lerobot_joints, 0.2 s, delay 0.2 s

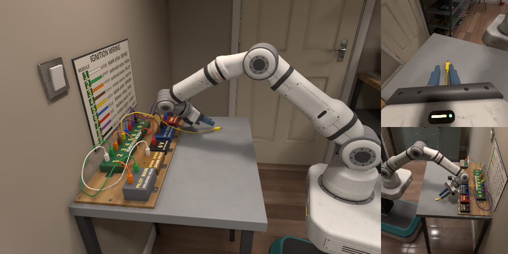R joints -2 46 75 -34 103 -36, 577 -102 893, -60 -56 -57, -69 72 1, 22. Torso joints 364. Base. Camera 279 785 1350, 36 -81 -46, -92 -39 -4
{"j1.pos": -2.1, "j2.pos": 46.3, "j3.pos": 75.3, "j4.pos": -33.8, "j5.pos": 103.2, "j6.pos": -35.9, "grip.pos": 20, "t1.pos": 363.7, "forward.pos": 0.0, "left.pos": 0.0, "turn_left.pos": 0.0}

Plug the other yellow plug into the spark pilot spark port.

{"j1.pos": -1.6, "j2.pos": 44.9, "j3.pos": 81.8, "j4.pos": -34.1, "j5.pos": 98.3, "j6.pos": -33.8, "grip.pos": 20, "t1.pos": 363.7, "forward.pos": 0.1, "left.pos": 0.0, "turn_left.pos": 0.0}
